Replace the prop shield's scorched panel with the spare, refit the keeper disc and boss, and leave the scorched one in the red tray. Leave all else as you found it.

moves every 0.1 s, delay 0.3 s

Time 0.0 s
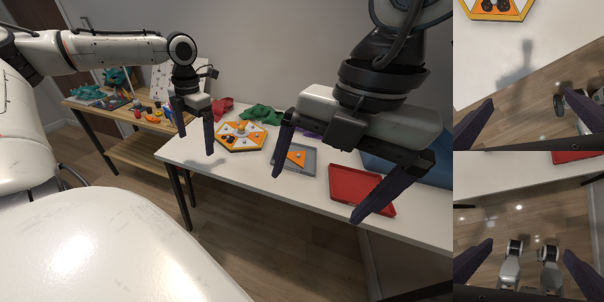C540 R538562295500600500574500432128e587507239 L474582357500600500574500433128e407514325

hold
B501500503
B504500510
B508500521
B512500532
L499500500 B516501541
R499500501 L499500500 B520501549
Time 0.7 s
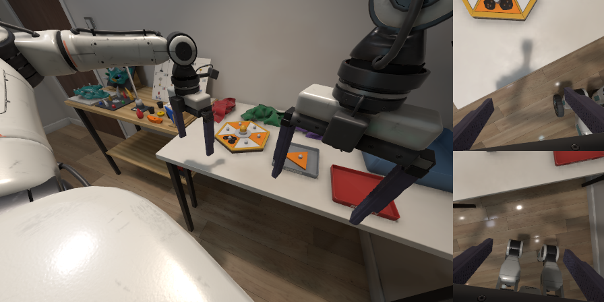C540 R538562295500600500574500432128e587507238 L474582357500600500574500433128e407514325

B523501557
B525501564
L499500500 B527502569
B528502573
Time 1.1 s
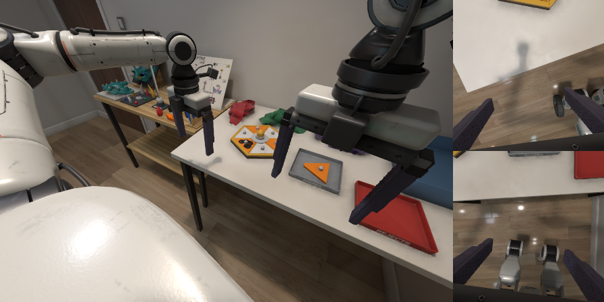C540 R538562295500600500574500432128e586507236 L474582357500600500574500433128e408514326

B529502576
B530502578
B531502577
B530502576
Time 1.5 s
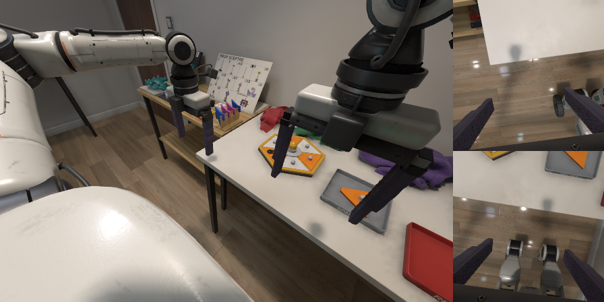C540 R538562295500600500574500432128e587507239 L474582357500600500574500433128e406514325

B528502573
B526502569
B525502563
B522501556
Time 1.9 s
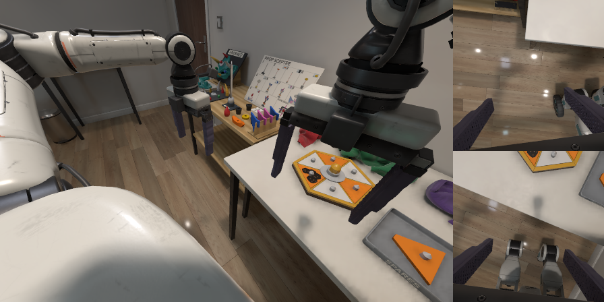C540 R538562295500600500574500432128e586507239 L474582357500600500574500433128e406514324

B519501548
L500500499 B515501540
B512500531
L501500500 B508500521
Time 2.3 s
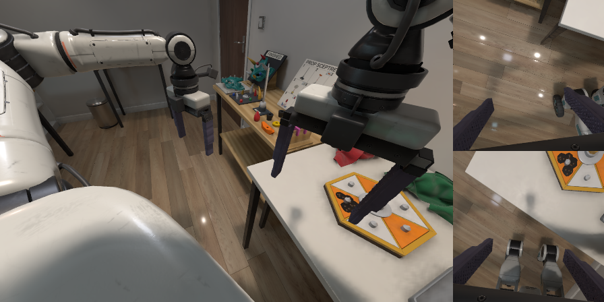C540 R538562295500600500574500432128e587507239 L474582357500600500574500433128e406514324

R501500499 B504500510
hold
hold
hold
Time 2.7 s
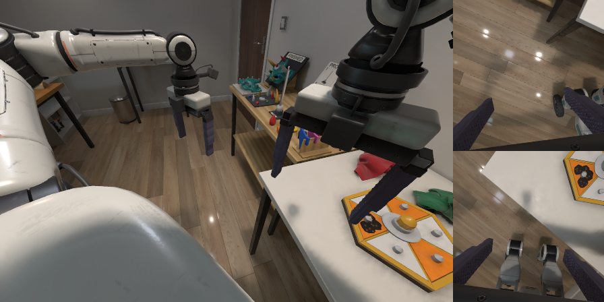C540 R538562295500600500574500432128e586507239 L474582357500600500574500433128e406514325

R500500500
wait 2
R511500501500512500460
R523500502500525500460
R532500503500534500460
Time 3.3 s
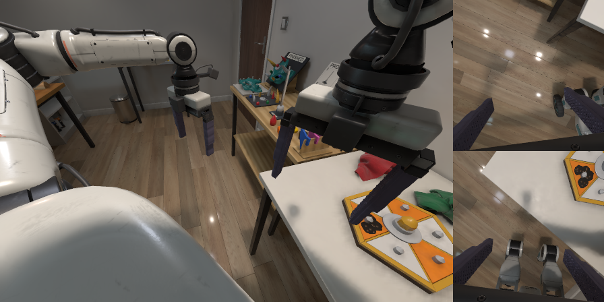C540 R538562295500600500574500432128e587507239 L474582357500600500574500433128e406514325

R537500503500540500500
R540500503500542500460
R540500503500543500468
R539500503500543500500
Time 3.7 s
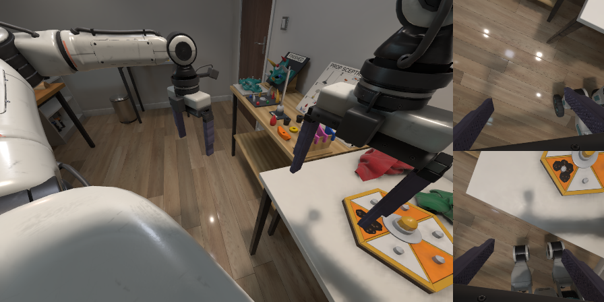C540 R549562296500600500540500408100e592507234 L474582357500600500574500433128e406514325

R539500503500542499500e506494488
R540500504500542499500
R540500504500543500500
R539501503500543500500
